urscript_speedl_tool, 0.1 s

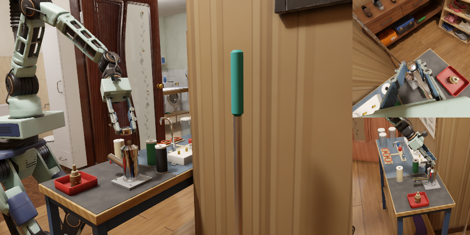R -175 170 862, 27 75 -61, -91 -1 -41, 38. Camera 365, -1 17 99, 100 5 0

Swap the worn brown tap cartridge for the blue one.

speedl(in_tool([-0.014, -0.004, -0.002, 0.00, 0.00, 0.00]), a=5)
rq_move(202)
